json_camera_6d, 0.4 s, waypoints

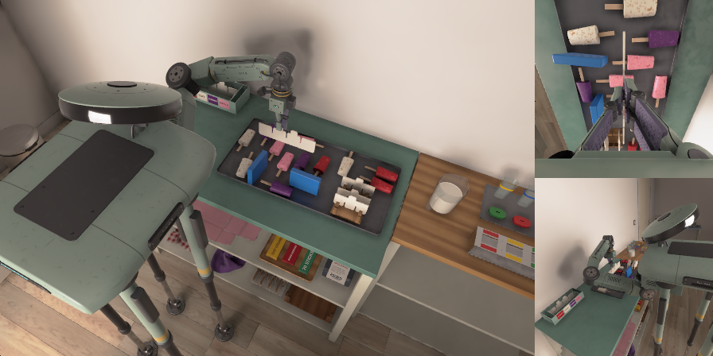R 45 -187 1330, -1 61 79, 44 -71 56, 2. Base. Camera 1124, 2 -61 -79
{"arm": {"position": [0.045, -0.187, 1.330], "rotation": [-0.899, -0.352, 0.262, 0.439, -0.706, 0.555], "gripper": 0.002}, "base": [0.000, 0.000, 0.000]}

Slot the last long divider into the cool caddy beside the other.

{"arm": {"position": [-0.047, -0.278, 1.395], "rotation": [-0.899, -0.354, 0.259, 0.439, -0.707, 0.555], "gripper": 0.000}, "base": [0.000, 0.000, 0.000]}
